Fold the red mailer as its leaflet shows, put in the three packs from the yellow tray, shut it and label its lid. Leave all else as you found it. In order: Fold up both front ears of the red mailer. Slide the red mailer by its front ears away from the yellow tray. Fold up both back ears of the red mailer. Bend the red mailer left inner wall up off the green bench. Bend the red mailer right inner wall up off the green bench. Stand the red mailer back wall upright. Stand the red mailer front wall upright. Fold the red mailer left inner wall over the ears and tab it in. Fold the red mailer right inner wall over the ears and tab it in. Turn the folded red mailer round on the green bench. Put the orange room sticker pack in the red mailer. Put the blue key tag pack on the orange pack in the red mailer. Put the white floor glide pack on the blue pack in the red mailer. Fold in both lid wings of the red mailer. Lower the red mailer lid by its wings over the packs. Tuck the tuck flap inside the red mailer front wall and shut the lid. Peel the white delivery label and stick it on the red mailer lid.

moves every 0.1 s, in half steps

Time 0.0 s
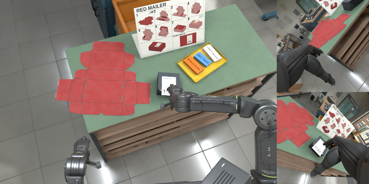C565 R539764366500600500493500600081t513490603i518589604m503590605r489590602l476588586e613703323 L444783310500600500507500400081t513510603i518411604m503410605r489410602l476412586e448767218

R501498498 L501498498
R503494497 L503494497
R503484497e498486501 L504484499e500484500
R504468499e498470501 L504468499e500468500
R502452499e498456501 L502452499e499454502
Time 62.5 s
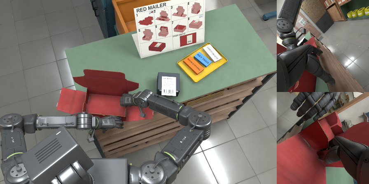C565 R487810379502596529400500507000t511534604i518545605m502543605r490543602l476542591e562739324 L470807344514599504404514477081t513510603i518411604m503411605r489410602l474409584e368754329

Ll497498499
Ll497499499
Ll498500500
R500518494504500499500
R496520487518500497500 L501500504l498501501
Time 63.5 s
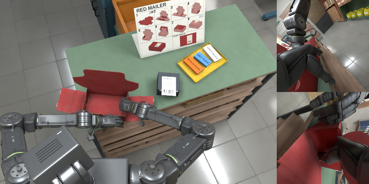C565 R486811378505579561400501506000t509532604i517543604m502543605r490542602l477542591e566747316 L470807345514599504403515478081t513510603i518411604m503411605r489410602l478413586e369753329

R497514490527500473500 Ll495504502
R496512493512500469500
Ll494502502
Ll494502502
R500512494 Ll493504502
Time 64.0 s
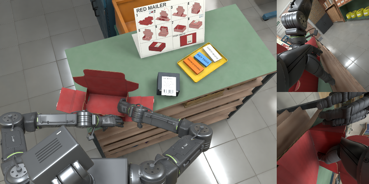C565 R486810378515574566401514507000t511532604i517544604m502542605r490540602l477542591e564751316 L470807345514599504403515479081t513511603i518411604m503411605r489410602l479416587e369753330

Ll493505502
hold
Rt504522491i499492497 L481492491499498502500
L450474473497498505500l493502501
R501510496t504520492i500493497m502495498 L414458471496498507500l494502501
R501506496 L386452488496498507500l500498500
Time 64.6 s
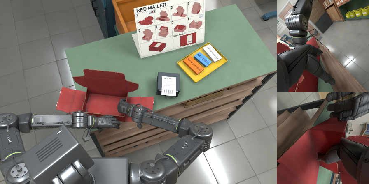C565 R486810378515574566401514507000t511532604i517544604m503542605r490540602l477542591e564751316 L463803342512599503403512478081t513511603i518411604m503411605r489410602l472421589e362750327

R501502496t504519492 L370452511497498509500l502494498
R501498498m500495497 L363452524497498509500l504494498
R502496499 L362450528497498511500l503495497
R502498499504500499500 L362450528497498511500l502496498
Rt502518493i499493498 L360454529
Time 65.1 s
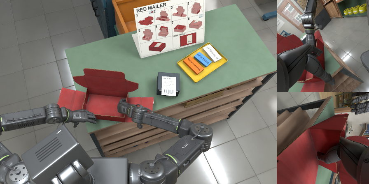C565 R486810377515573566401515507000t512532605i518544604m503542605r490540602l477542591e565751315 L433793347505600502403505476081t513511603i518411604m503411605r489410602l476414587e342732313

L359464531497500505500
R500500500 L358480536499504498500
L358502540501508489500
L356520543503510482500
L357532544504510478500
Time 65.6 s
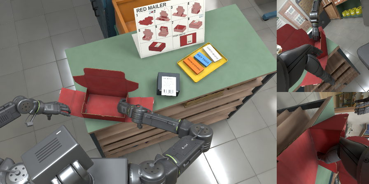C565 R486810377515573567401515507000t512533605i518544605m503542605r490541602l477542591e565751315 L402790355509600501402509480081t513511603i518411604m503411605r489410602l476412586e333727296

L367542552505510475500
L381552564507510473500e516530533
L415562579507506473500e533548563
L459570594507504475500e554566590
L493560581505502482500e558568583
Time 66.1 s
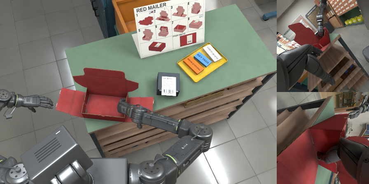C565 R486810377516573567401515507000t512533605i518544605m503542605r490541602l477542591e565751315 L379802371530595504406530486081t513511603i518411604m503411605r489410602l476412586e337735303

L508536548e539548549
L509514516501500498500
hold
Rt501517493i499493497
hold
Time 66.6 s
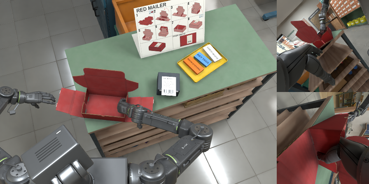C565 R486810377516573567401515507000t512533605i517544605m503542605r490541602l477542591e565751315 L380806377534594505407535487081t513511603i518411604m503411605r489410602l476412586e342741309

hold
hold
L503498497
L503498495
hold
hold
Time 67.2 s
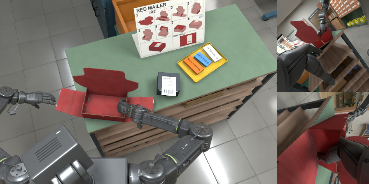C565 R486810377516573567401515507000t511533605i517544605m503542605r490541602l477542591e565751315 L380806377534594505407534487081t513511603i518411604m503411605r489410602l476412586e342741309

hold
Rt502521491i500491496m501493496 L524504497500504506500t500497501i500503501m500502500r500503500l500502501
Rt504532482i500485492m501490494r500497499l501499500 L548502494499508511500t500492501i500508501m500508500r500508500l500506503
Rt505537477i500481490m501488493r500496498 L571476494499510504500t500488501i500512501m500512500r500511500l500508504
L579444493501510496500t500488500i500511500m500512500r500511500
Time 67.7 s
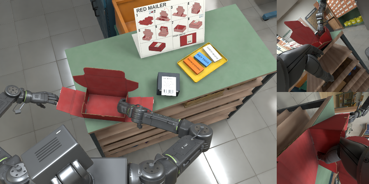C565 R486810377516573567401515507000t511533604i516544604m503542605r490540601l477541591e565751315 L386806377531595503405531491072t513503605i518419606m503418605r489417602l476417588e342740310

Rt505537477i500481490m501488493r501496498l500499500 L575428494501510496500t500494501i500502500m501500500r500505500l500504502
L571426494501510502500t500480499i500509500m500504499r500504500l500504502e498466513
L577428494500512513500t502466495i500518499m500509499
L589430492499512519500t503460490i499523498m500513499
L604438492500514523500t499512500i500496499m500501500r500503500l500503501
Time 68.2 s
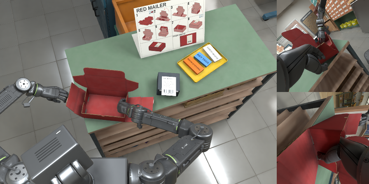C565 R486810377516573567401515507000t512534604i517544604m504542605r490540601l477540591e565751315 L406789375525597500403525499014t515464600i517442605m503433605r489425602l477423591e342733313

L612450492501514525500t498527503i500486500m500494500r500501500l500501500
L614468489501512525500m500491501
L609488489500508523500m500493500r500499500l500499500e550478562
L597514488502504520500m500495501l500499500e553484559
L583536490501502518500
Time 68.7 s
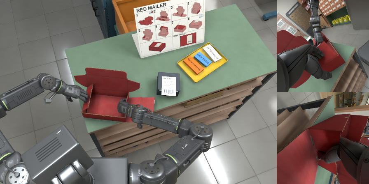C565 R486810377516573567401515507000t512534604i517544605m504542605r490539601l477540591e565751315 L429786373507600500400507506057t512495604i517426605m503426605r489425602l477424591e351728325

L562560490502500514500m500496500
L541574492501500512500m500496500
L521558494
hold
hold
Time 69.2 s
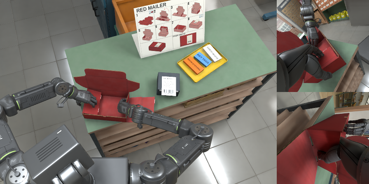C565 R486810377516573567401515507000t512534604i517544605m504542605r490539601l477540591e565751315 L436797372500600500400500506059t512496604i517426605m503422605r489425602l477424591e358731331

hold
L498500499m500501500
Rt504536477i499480489m500488492l500499500 L499502498t500497500i500504500r500502500l500503500
L505512490496500501500t500495500i500506500m500505500r500504500l500505500
L511524482492500502500t500495500i500506500m500505500r500504500l500505500
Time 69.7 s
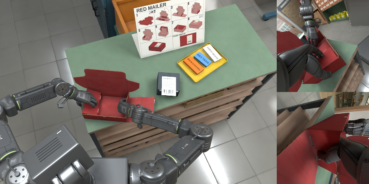C565 R486810377516573567401515507000t512534604i518544605m504542605r490539601l477539591e565751315 L436798372500600499400500506053t512493604i517429605m503424605r489428602l477428592e358732331

L511530480t500495500i500506500m500505500r500505500l500505500
L504530486497500503500t500495500i500505501m500505500r500505500l500506500
L499526490499502504500i500502501m500505500r500505500l500506500
L498524492t500496500i501499500m500505500r500505500l500505500
L498522494t500501500m500505500r500505500l500506500
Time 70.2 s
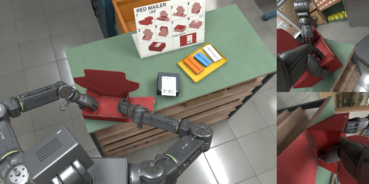C565 R486810377515573567401515507000t512534604i518544605m504542605r490539601l477539591e565751315 L437804369498600497400498507043t512488604i517433605m503432605r489435602l477436592e360734332

L496520495501502502500m500505500r500503500l500506500
L494518495501504502500t501493499i500504500m500501500r500501500l500499500
L493516496t501491499r500501500l500497500
L493512496499502498500i500505500m500501500r500501500l500498500
L493508496499500496500t500493500i500505500m500503500r500502500l500501500
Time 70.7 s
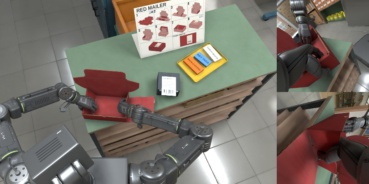C565 R486810377515573567401515507000t512534604i518544605m504542605r490539601l477539591e565751315 L436807369498600497400498509035t513483604i518436605m503435605r489437602l477437592e360736331

L491506497498500494500t500493499i500506499r500503499l500502500
L491504497500500494500t501492499i500506499m500503499l500502500e494506493
L491502497500500492500t501491498i500507499m500504499r500503499l500503500e491504492
L491500497499498490500t501491498i500507499
Rt503536477m500487492r501497499 L491498497499498490500t500491499i500508499m500503500
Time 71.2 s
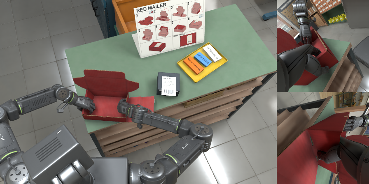C565 R486810377515573567401515507000t512534604i518544605m504542605r490539601l477539591e565751315 L434808369504600496400504508024t513477603i518440605m503439604r489440601l477441592e358737329

L491496498500500492500t500491499i500509499m500503500l500502500
L493496498500500494500t501490498i499510498m500505499l500502500
L494496500500500494500t501488497i499512497m500506499l500503500
L494496500500500494500t501487496i499513497m500506499l500503500
L494494500498500494500t501486496
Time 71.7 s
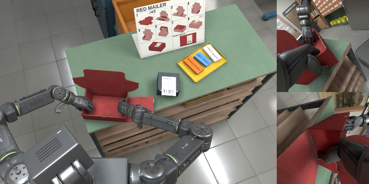C565 R486810377515573567401515507000t512534604i518544605m504542605r490540602l477539591e565751315 L433807369509600496401509508021t512475603i517442605m503441605r489441601l477444592e357739327

L495496497499500496500t502484495i500514496m501507498l500502500
L495494497t502483494i500515495r500501500l500501500
L495494497499500498500t502482494i500516495m500508498
Lt502481493i499517495m500508497l500502500
L498496499501500498500t502480492m500508497r500502500
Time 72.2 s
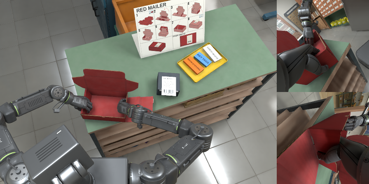C565 R486810377515573567401515506000t512533604i518544604m504542605r490540602l477539591e565751315 L432806369511599495401511508017t512473603i517444605m503443605r489441601l477445592e356739327

L498496499501500498500t502479492i499517494m500509497
Lt503479492i500517494l500502500
Lt503479491r500502500l500502500
Lt503478491i500517494m501507498l500503499
Lt503478490m501507498r501502500l500503499
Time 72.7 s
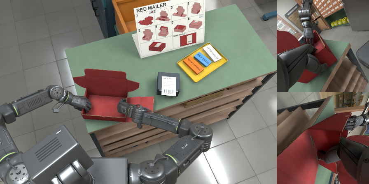C565 R486810377515573567401515507000t512533604i518544604m504542605r490539602l477539591e565751315 L431806369511599496401512508005t513467602i517450604m503449603r489444601l477448591e355739326

Lt503478490i499516494m501506498r501502500l500501500
Lt503478489i499516493m500506497r500502500
L502500499494500502500t503477489i499517493m500507498r500502500l500501500
L507504502477500507500r500502500l500502500
L510508505460500512500t503480491i502516494m500506498
